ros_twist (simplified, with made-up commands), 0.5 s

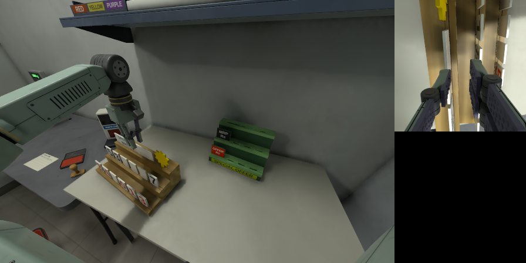R 689 5 1048, -1 0 -100, -51 86 0, 23. Base. Camera 236 -38 1353, 75 -36 -56, -43 -90 0

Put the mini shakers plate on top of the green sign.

twist: {linear: {x: 0.032, y: -0.025, z: -0.049}, angular: {x: 0.01, y: -0.01, z: 0.04}}
gripper: {position: 0.024}
cmd_vel: {linear: {x: 0.000, y: 0.000}, angular: {z: 0.000}}
